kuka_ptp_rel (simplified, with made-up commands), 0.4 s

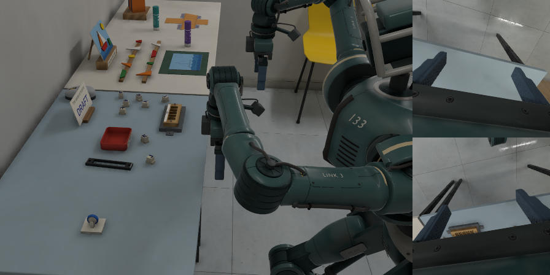R joints -4 126 31 122 -47 90 -137, 307 -281 1013, 0 0 -100, 0 100 0, 110. L joints 99 18 -80 96 -80 102 -100, 416 21 927, 0 0 -100, 0 100 0, 110. Torso joints 245. Base. Camera 439 1009 1585, 1 -86 -52, -100 -3 3

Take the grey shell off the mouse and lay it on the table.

R: PTP_REL {A1 -0.05, A2 -0.03, A3 -0.04, A4 -0.05, A5 -0.05, A6 -0.01, A7 -0.06}
L: PTP_REL {A1 -0.01, A2 -0.07, A3 -0.03, A4 -0.11, A5 -0.01, A6 0.00, A7 -0.04}
SET_base({forward 31.8, left -65.3, turn_left 8.32})
